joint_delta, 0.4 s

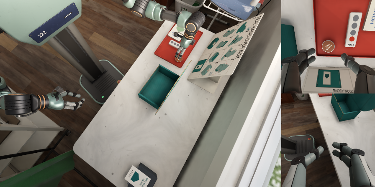R joints -6 38 138 68 -92 42, 366 -171 214, 17 56 -81, 98 -9 15, 22, tips 0 -21 146, 12 19 146, -12 19 146. L joints 27 32 75 30 -104 -88, 532 466 101, 1 -1 -100, -18 98 -1, 67, tips 0 43 146, 12 -41 147, -12 -41 147. Torso joints 702. Base. Camera 716 -44 853, -22 17 -96, 70 71 -4

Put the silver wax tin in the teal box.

R500500500500500500501t500500499i500500500m500500500 L497489472487526292491t500494500i500504500m500504500 B500500500
